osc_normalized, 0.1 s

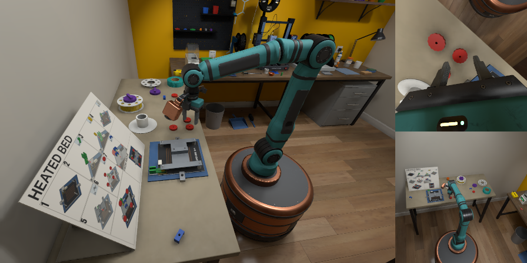R 539 161 56, -1 0 -100, -93 38 1, 55. Camera 424 906 563, 8 -79 -61, -99 -14 6

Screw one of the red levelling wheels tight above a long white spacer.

[0.002, 0.000, -0.060, 0.001, -0.006, 0.000, -0.01]
